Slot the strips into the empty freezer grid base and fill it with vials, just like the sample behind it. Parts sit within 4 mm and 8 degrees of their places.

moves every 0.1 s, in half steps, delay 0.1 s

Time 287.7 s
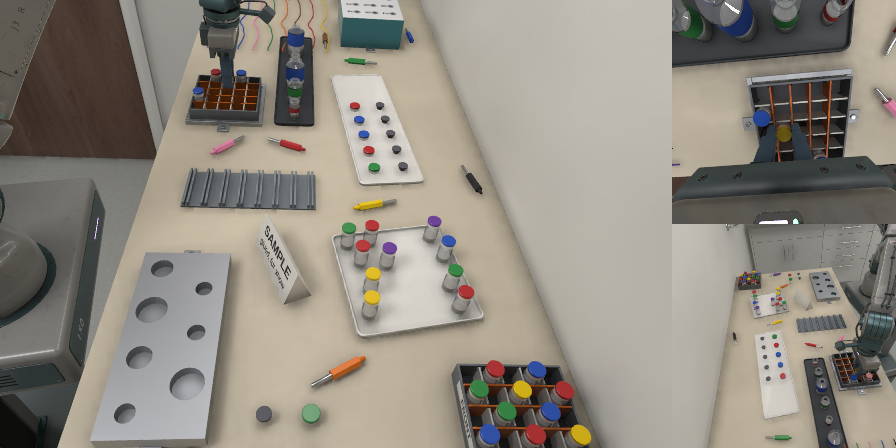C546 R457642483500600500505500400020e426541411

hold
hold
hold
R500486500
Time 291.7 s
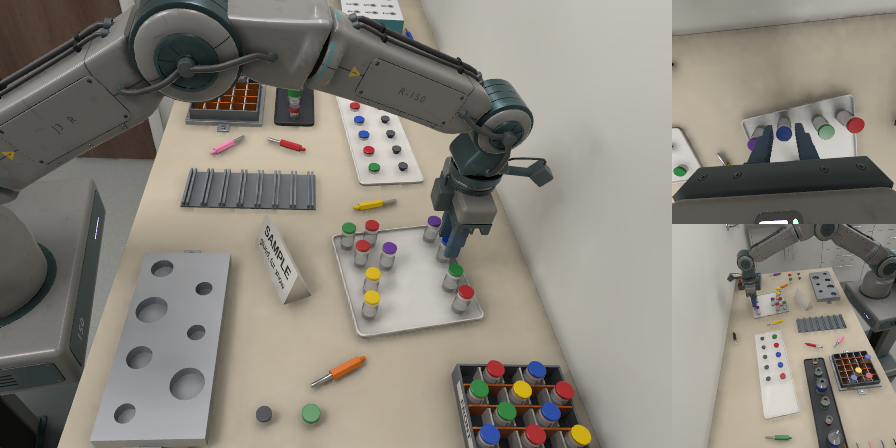C546 R557642373500600500505500400030e473558362

hold
hold
R500500500500500500487
hold
hold
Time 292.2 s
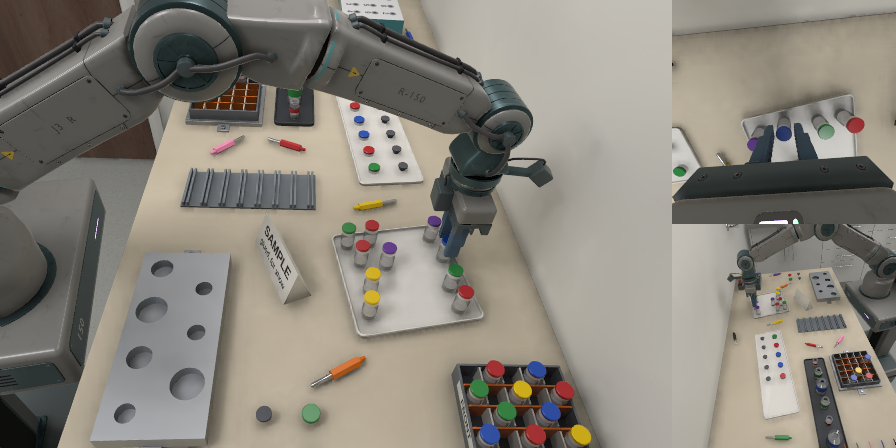C546 R557642373500600500505500400020e473558362

hold
R500488500500500500496
R500466500
R499440501
R496424504
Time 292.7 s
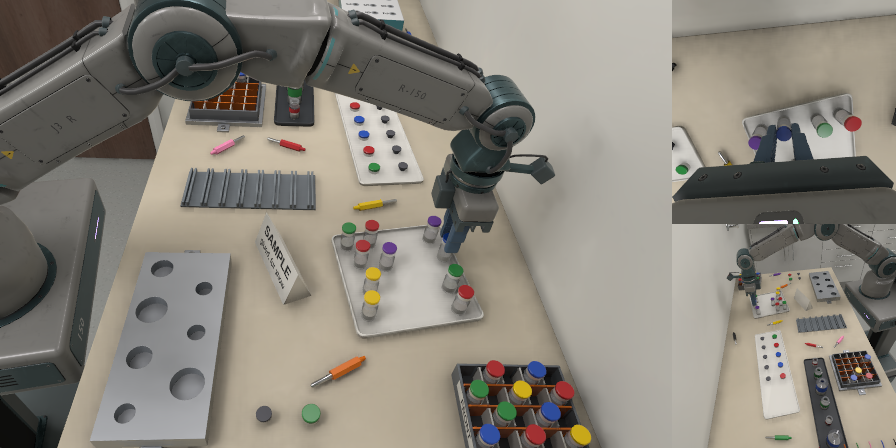C546 R557639373500600500505500400020e473557362

R479428521
R454446550
R429470579
R413488597
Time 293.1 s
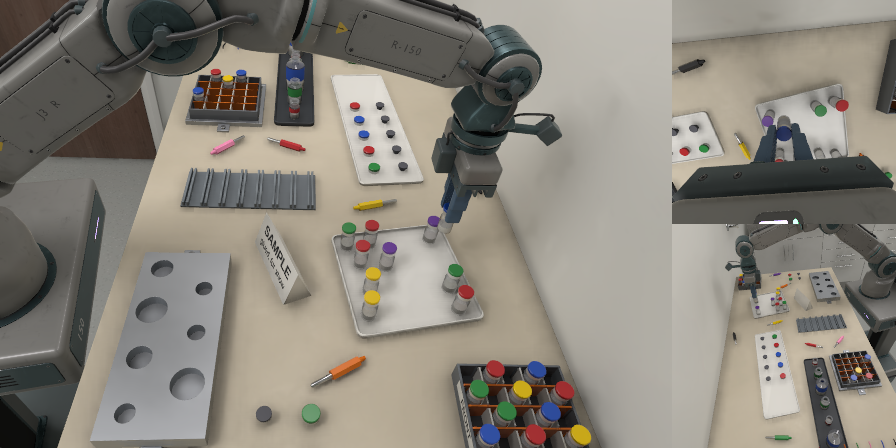C546 R553626377500600500504500400020e467550363

R406498601
R405500603
R406500601
R406500601
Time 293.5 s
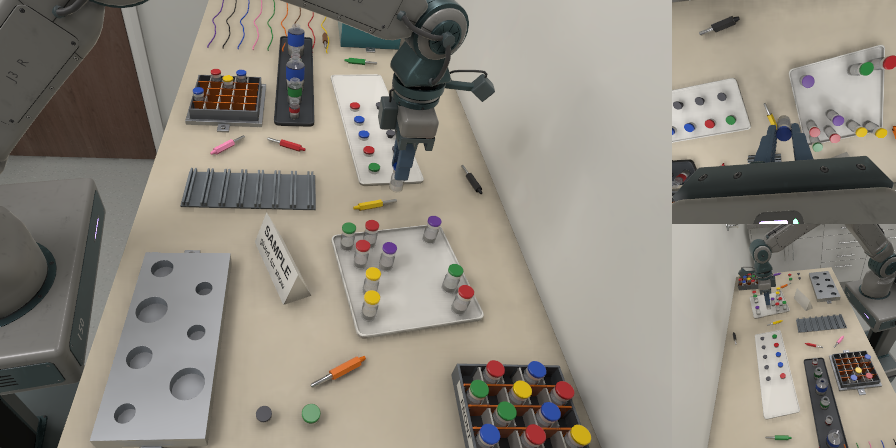C546 R535624397501600500505500400020e455539371

R406500601
R406500601
R406500601500500503500
R408500603
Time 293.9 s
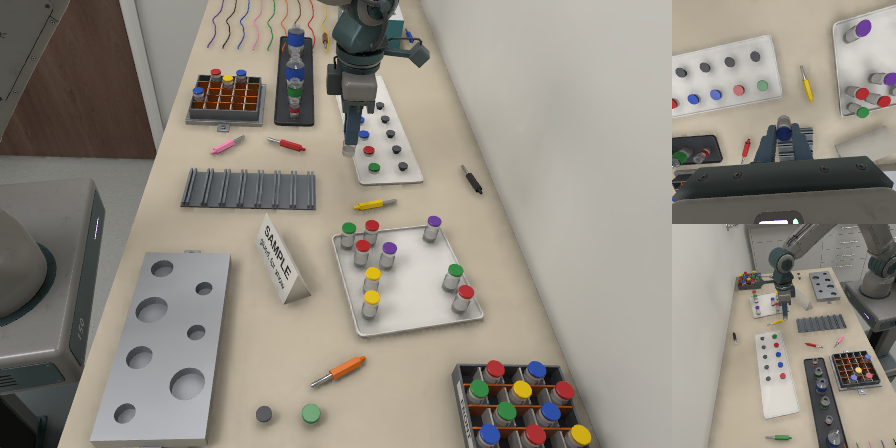C546 R517624418501600500505500400020e445533378

R408500603
R406502601
R406500601
R406500601
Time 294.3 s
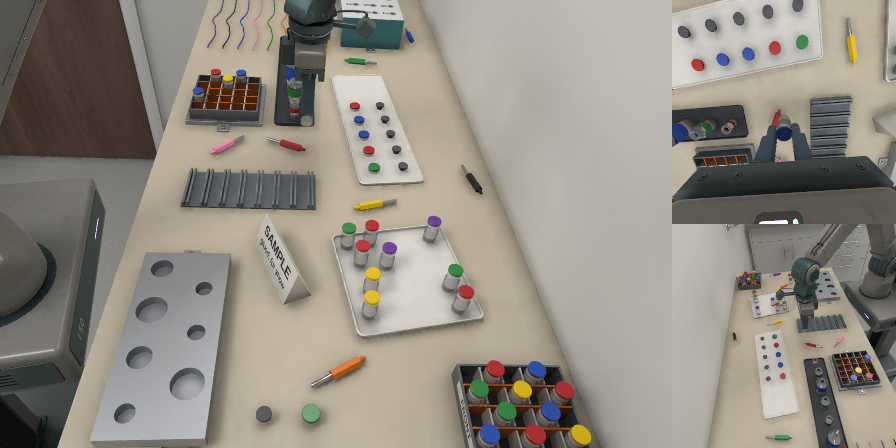C546 R498624439500600500505500400020e437531385

R406500601
R406502601
R412502596
R419504589
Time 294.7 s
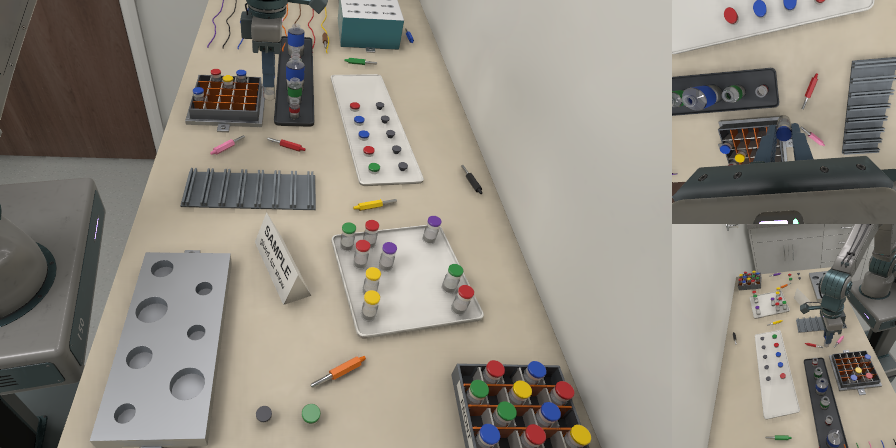C546 R479625459500600500505500400020e431532394

R434510573
R452522554
R471532533
R486538514
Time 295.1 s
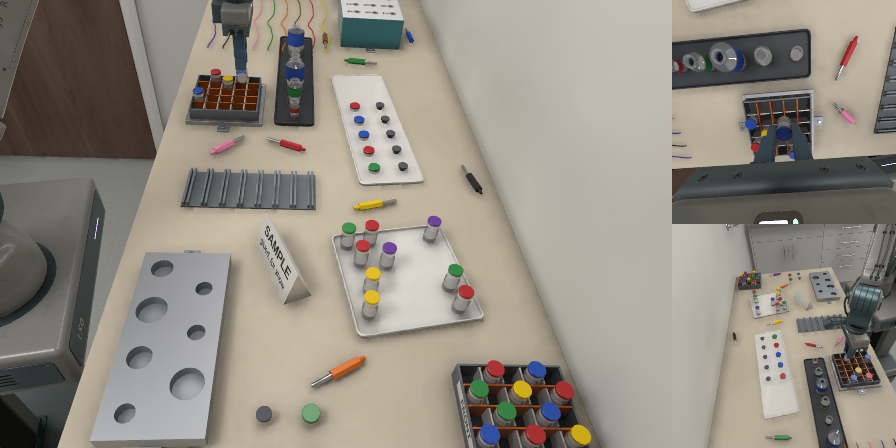C546 R465627474500600500504500400020e427535402

R497532503
R501518499
hold
hold
